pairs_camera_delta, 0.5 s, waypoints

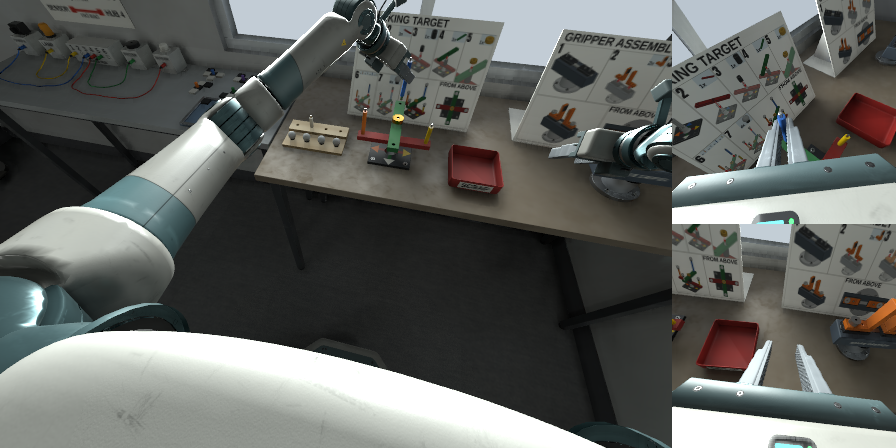R 537 -157 587, 21 -19 96, 96 25 -16, 44. L 199 -413 708, 63 1 78, 55 70 -45, 10. Base. Camera 567, 0 -54 -84

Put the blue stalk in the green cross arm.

R: position x=+0 y=+0 z=+0 | L: position x=+0 y=+12 z=+19 rotation rx=+0.0 ry=-0.1 rz=+0.0 grip=-10 | base forward=+0 left=+0 turn_left=+0.0
